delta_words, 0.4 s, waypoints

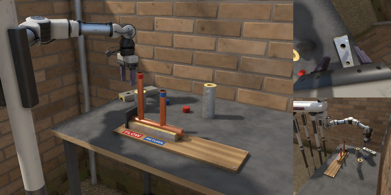R -92 394 1280, -1 100 -2, -55 1 84, 75. Base. Camera 483, -1 35 94, 100 2 0

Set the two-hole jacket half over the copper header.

R right 2 down 8 away 4 tipaway 1 ccw 2 tipright 1 B500500500
